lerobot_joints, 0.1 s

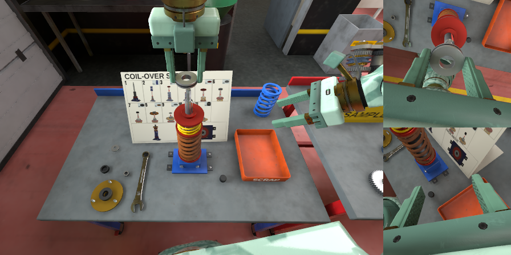R joints 91 97 -91 132 118 -49 -17, 399 -294 314, 41 58 -71, 82 -58 1, 70. L joints 125 0 -101 78 151 -104 97, 455 -56 419, 1 0 -100, -17 -98 0, 47. Torso joints 316. Base. Head -10 53. Camera 147 -13 644, 59 -10 -80, -17 -98 0
{"right_j1.pos": 91.4, "right_j2.pos": 96.5, "right_j3.pos": -91.2, "right_j4.pos": 131.6, "right_j5.pos": 118.3, "right_j6.pos": -49.0, "right_j7.pos": -16.8, "right_grip.pos": 64, "left_j1.pos": 125.2, "left_j2.pos": 0.3, "left_j3.pos": -101.0, "left_j4.pos": 78.3, "left_j5.pos": 150.9, "left_j6.pos": -103.7, "left_j7.pos": 96.8, "left_grip.pos": 43, "t1.pos": 316.2, "forward.pos": 0.0, "left.pos": 0.0, "turn_left.pos": 0.0, "pan.pos": -10.1, "tilt.pos": 53.0}

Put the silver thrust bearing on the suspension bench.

{"right_j1.pos": 91.4, "right_j2.pos": 96.5, "right_j3.pos": -91.2, "right_j4.pos": 131.6, "right_j5.pos": 118.2, "right_j6.pos": -49.0, "right_j7.pos": -16.6, "right_grip.pos": 64, "left_j1.pos": 125.7, "left_j2.pos": 5.3, "left_j3.pos": -101.2, "left_j4.pos": 81.7, "left_j5.pos": 151.0, "left_j6.pos": -104.6, "left_j7.pos": 95.8, "left_grip.pos": 34, "t1.pos": 316.1, "forward.pos": 0.0, "left.pos": 0.0, "turn_left.pos": 0.0, "pan.pos": -9.9, "tilt.pos": 53.0}
